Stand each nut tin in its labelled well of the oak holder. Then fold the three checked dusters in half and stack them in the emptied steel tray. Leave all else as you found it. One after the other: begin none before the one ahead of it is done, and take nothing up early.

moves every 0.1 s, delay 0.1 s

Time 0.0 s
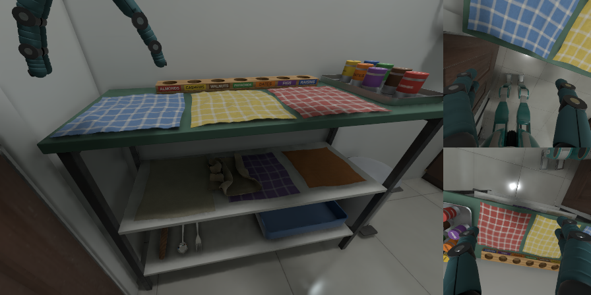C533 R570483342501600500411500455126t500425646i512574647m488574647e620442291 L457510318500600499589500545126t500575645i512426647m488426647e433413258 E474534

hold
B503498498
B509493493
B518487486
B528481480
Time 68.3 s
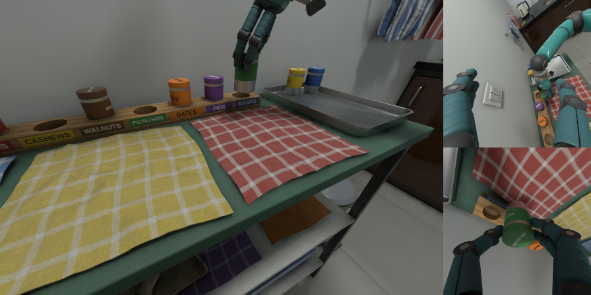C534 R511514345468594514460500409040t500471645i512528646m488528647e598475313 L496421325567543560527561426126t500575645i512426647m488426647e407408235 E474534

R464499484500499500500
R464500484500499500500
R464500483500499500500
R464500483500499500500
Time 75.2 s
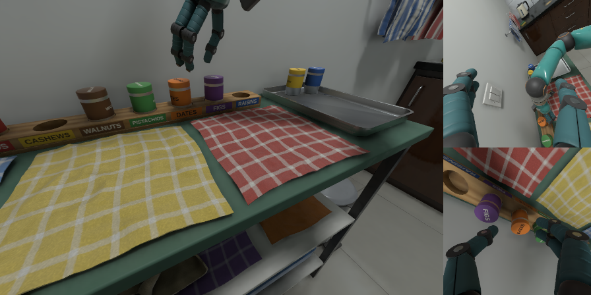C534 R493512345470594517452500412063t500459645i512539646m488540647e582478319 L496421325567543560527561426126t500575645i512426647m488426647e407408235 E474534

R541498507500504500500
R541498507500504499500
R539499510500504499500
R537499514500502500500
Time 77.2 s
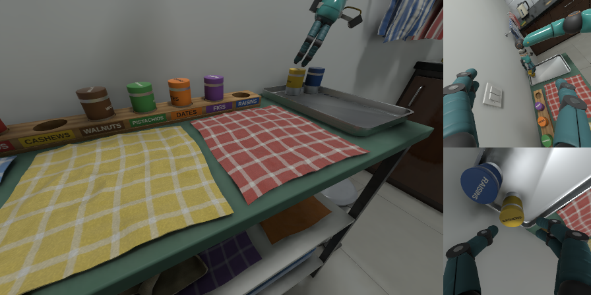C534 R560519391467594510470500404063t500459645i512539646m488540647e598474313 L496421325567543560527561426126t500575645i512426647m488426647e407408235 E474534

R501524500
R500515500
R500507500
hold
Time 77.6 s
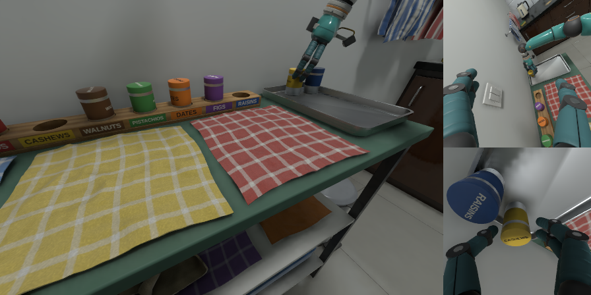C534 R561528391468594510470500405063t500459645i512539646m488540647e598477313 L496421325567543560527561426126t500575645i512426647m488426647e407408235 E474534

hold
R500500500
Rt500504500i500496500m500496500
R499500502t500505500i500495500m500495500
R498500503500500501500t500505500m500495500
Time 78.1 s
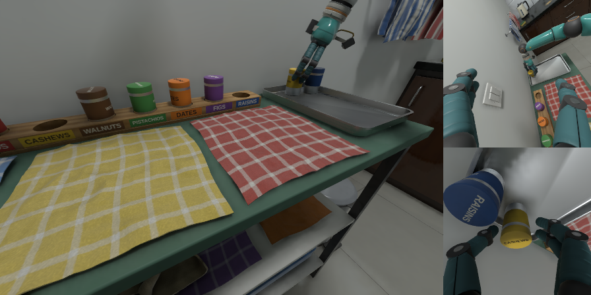C534 R561529391467594510470500405056t500463645i512536646m488536647e597477313 L496421325567543560527561426126t500575645i512426647m488426647e407408235 E474534

Rt500505500i500495500m500495500
Rt500505500i500496500m500495500
Rt500505500i500496500m500495500
Rt500505500i500496500m500495500
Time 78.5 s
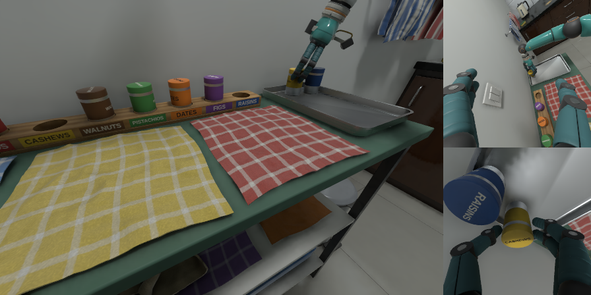C534 R560529392467594510470500405047t500467645i512532646m488532647e597477313 L496421325567543560527561426126t500575645i512426647m488426647e407408235 E474534

Rt500505500i500496500m500495500
Rt500501500i500496500m500495500
Rt500499500i500496501m500500499
Rt500506499i500497500m500496499
Rt500514497i500493499m500491498
Rt500519494i500490497m500487497
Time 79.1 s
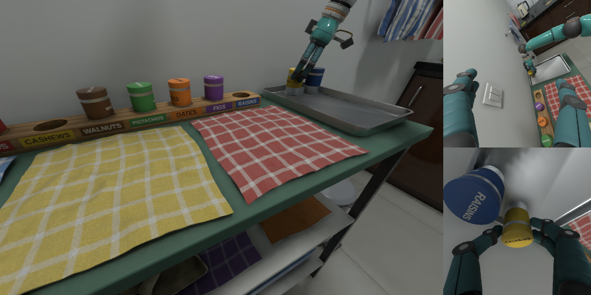C534 R560528392467594510470500405042t500469646i512528647m488529646e597477313 L496421325567543560527561426126t500575645i512426647m488426647e407408235 E474534

Rt500517495i500489497
Rt500517495i500487497m500486497
R500499500
R500493500
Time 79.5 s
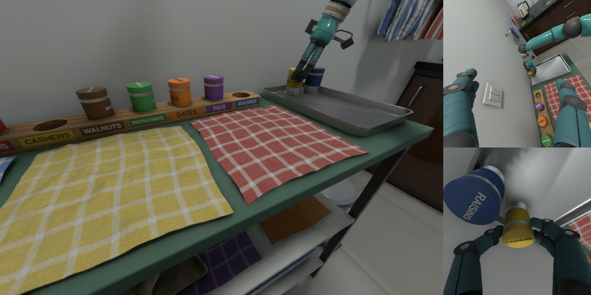C534 R560528392467594510470500405040t500471645i512528647m488529646e597477313 L496421325567543560527561426126t500575645i512426647m488426647e407408235 E474534

R500486500
R499476500
R498470498500500499500
R493472492
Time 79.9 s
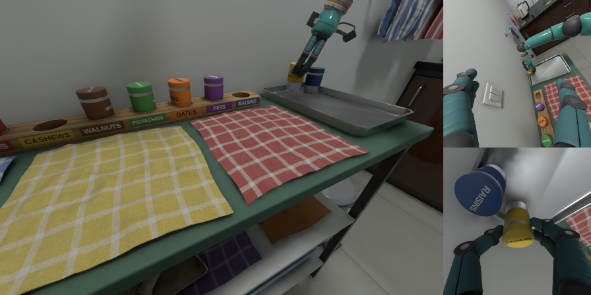C534 R560521392467594510470500405040t500471645i512528647m488529647e597473314 L496421325567543560527561426126t500575645i512426647m488426647e407408235 E474534

R488479486500501500500
R481488479
R477495473500501500500
R475498471
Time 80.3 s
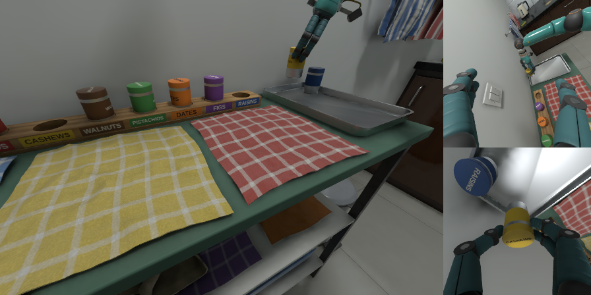C534 R554514384468594511469500405040t500471645i512528647m488529647e603471310 L496421325567543560527561426126t500575645i512426647m488426647e407408235 E474534

R474498471500501500500
R474499470
R474499470499501501500
R474499471499501501500
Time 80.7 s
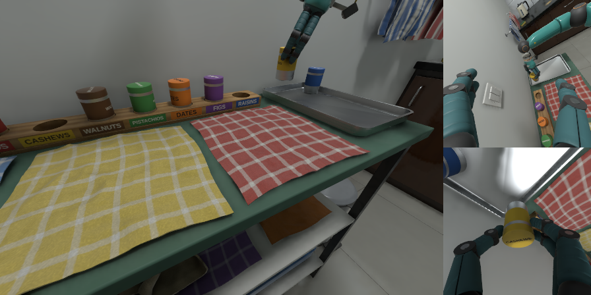C534 R542513371469594511468501405040t500471645i512528647m488529647e608470307 L496421325567543560527561426126t500575645i512426647m488426647e407408235 E474534

R474499471500501501500
R474500471500501500500
R473499471
R471499473
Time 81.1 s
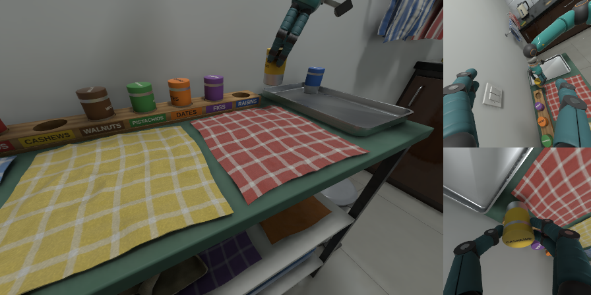C534 R531513358469594512466501406040t500471645i512528647m488529647e608470307 L496421325567543560527561426126t500575645i512426647m488426647e407408235 E474534

R470500476499501500500
R467500479
R465500481
R464500483500500501500
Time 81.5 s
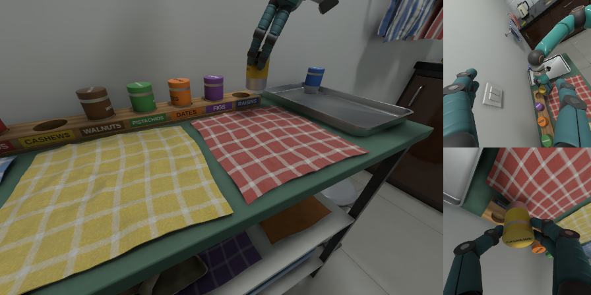C534 R517513348469594512465500406040t500471645i512528647m488529647e601473311 L496421325567543560527561426126t500575645i512426647m488426647e407408235 E474534

R464500483
R464500483
R464501483
R464501484
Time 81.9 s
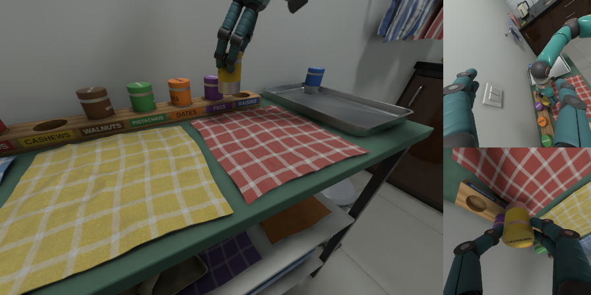C534 R502513340468594512465500406040t500471645i512528647m488529647e589478317 L496421325567543560527561426126t500575645i512426647m488426647e407408235 E474534

R465500484
R465500483
R464500483
R463500483
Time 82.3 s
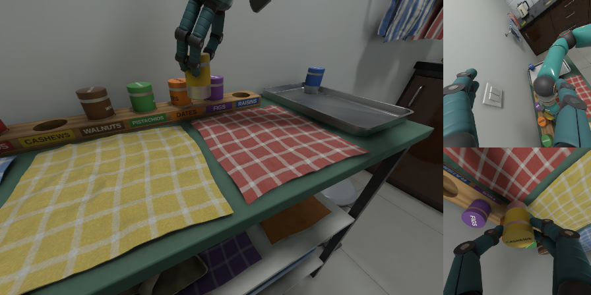C534 R486513333468594512465500406040t500471645i512528647m488529647e574481321 L496421325567543560527561426126t500575645i512426647m488426647e407408235 E474534

R464501483
R465501483i500487496
R465500483500501500500
R464500483
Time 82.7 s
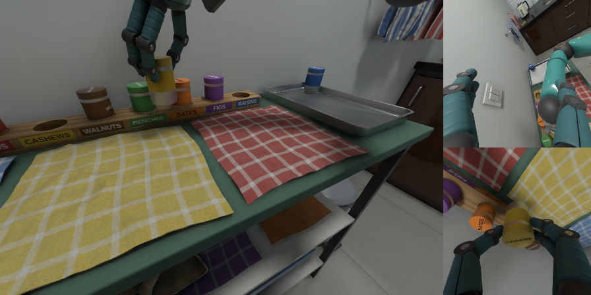C534 R470514326468594512465500407040t500471645i512528647m488529647e558482323 L496421325567543560527561426126t500575645i512426647m488426647e407408235 E474534

R464500483
R464500483
R464500484
R465500484
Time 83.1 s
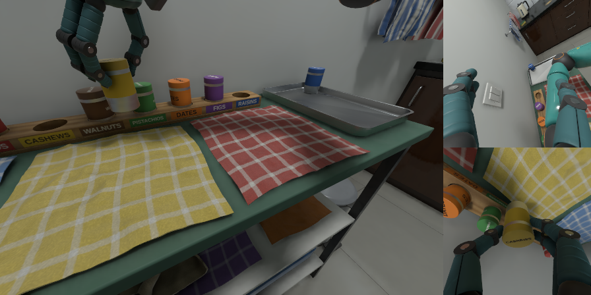C534 R454514318468594512464500407040t500471645i512528646m488529647e541482321 L496421325567543560527561426126t500575645i512426647m488426647e407408235 E474534

R465501483
R465501483
R465500485
R467500492
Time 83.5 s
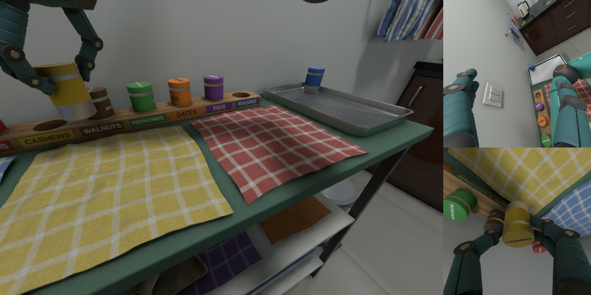C534 R437514310468594512464500407040t500471645i512528646m488529647e526480316 L496421325567543560527561426126t500575645i512426647m488426647e407408235 E474534

R469502501
R472503513
R475503522
R481506523
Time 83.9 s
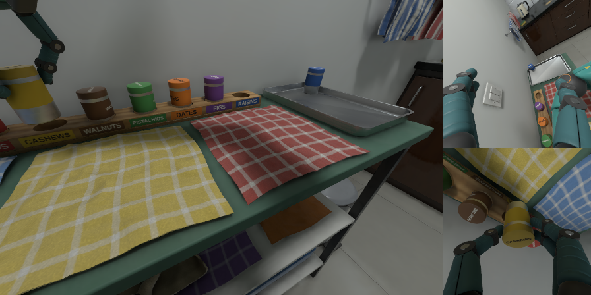C534 R426515314469594512464500407040t500471645i512528646m488529647e515478312 L496421325567543560527561426126t500575645i512426647m488426647e407408235 E474534

R486509518
R493512510
R498511503
R500507501
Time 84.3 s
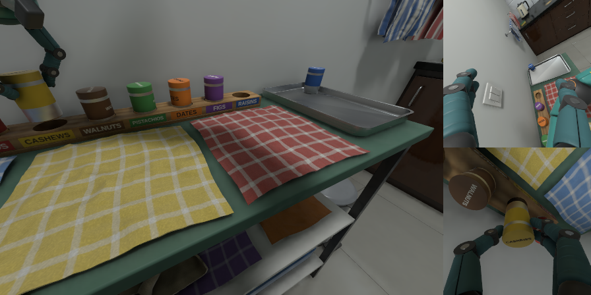C534 R420520320468594512464500407040t500471645i512528646m488529647e512478310 L496421325567543560527561426126t500575645i512426647m488426647e407408235 E474534

hold
hold
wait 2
R500501499
R500503499
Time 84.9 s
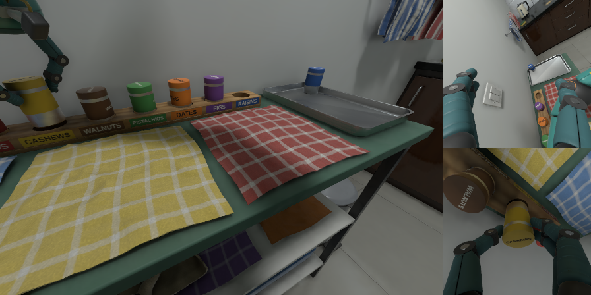C534 R420521320468594512464500407040t500471645i512528646m488529647e512479310 L496421325567543560527561426126t500575645i512426647m488426647e407408235 E474534

R500505499
R500505500
R500504500
R500504500
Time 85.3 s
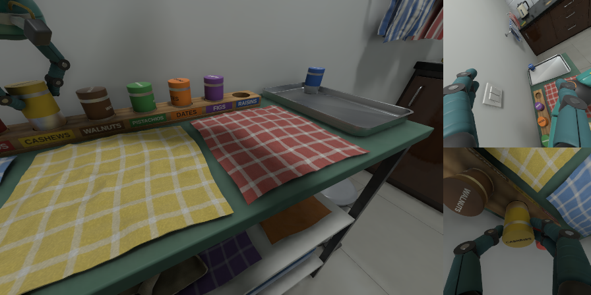C534 R420523320468594512464500407040t500471645i512528646m488529647e513480309 L496421325567543560527561426126t500575645i512426647m488426647e407408235 E474534

R500504500
R501505500
R501505500
R500505500
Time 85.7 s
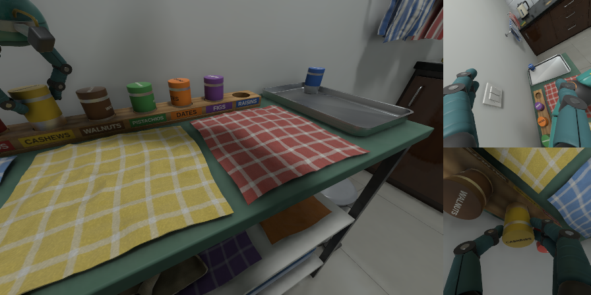C534 R420525320468594512464500407040t500471645i512528646m488529647e513481309 L496421325567543560527561426126t500575645i512426647m488426647e407408235 E474534

R500504500
R500504499
R500504500
R500505500
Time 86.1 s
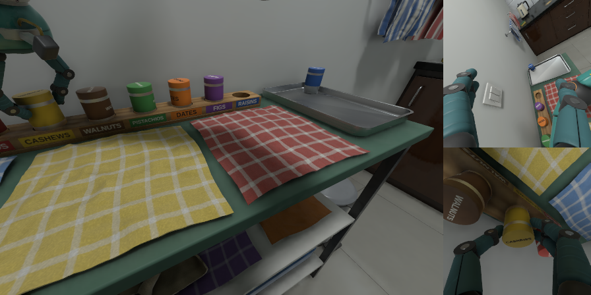C534 R420527320468594512464500407040t500471645i512528646m488529647e513482309 L496421325567543560527561426126t500575645i512426647m488426647e407408235 E474534

R500505500
R500500500
hold
hold
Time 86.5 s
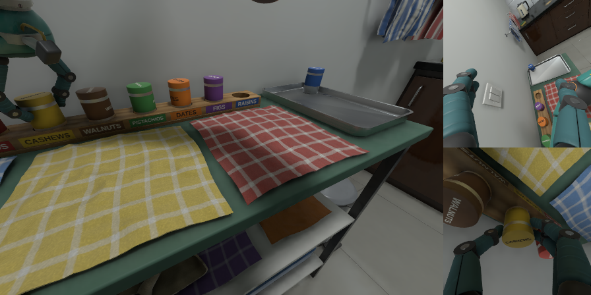C534 R420528320468594512464500407040t500471645i512528646m488529646e513482309 L496421325567543560527561426126t500575645i512426647m488426647e407408235 E474534

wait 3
Rt500513497i500489497m500489498
Rt500505499i500496499m500496499
Rt500499500i500501500m500501500
Rt500498500i500502500m500502500
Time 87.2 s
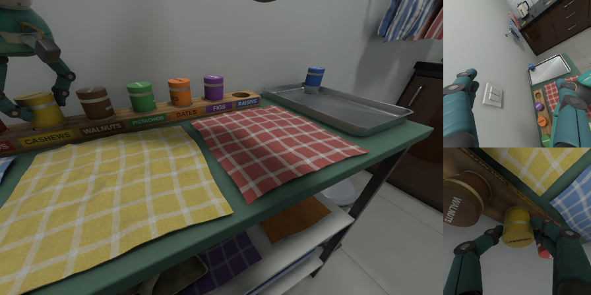C534 R420527320468594512464500407042t500470645i512529646m488529647e513482309 L496421325567543560527561426126t500575645i512426647m488426647e407408235 E474534

Rt500497500i500503500m500503500
Rt500497500i500504500m500504500
Rt500490500i500510500m500509500
Rt500492500
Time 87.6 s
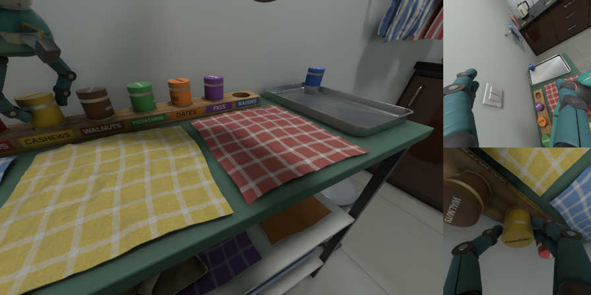C534 R420528320468594512464500407048t500467645i512532646m488533647e513482309 L496421325567543560527561426126t500575645i512426647m488426647e407408235 E474534

Rt500494500
hold
hold
hold
R500493499
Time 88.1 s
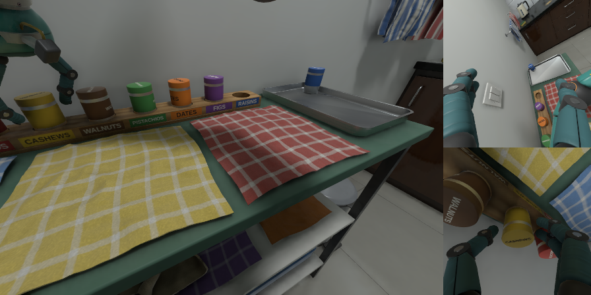C534 R420528320468594512464500407063t500459646i512540646m488539647e513482309 L496421325567543560527561426126t500575645i512426647m488426647e407408235 E474534

R500484499
R501475501
R505471502500501499500
R515475504500502500500
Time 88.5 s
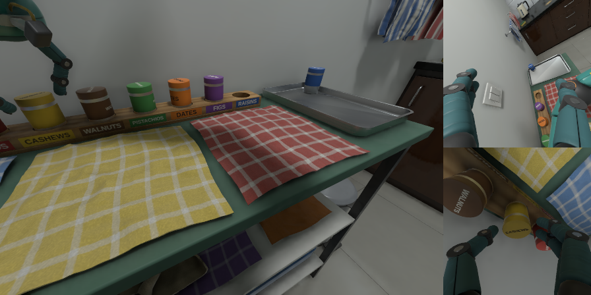C534 R421520320468594513464500407063t500459646i512540646m488539647e513477310 L496421325567543560527561426126t500575645i512426647m488426647e407408235 E474534

R525483506500502500500
R533492510500502500500
R538496511500503500500
R541499511499503500500
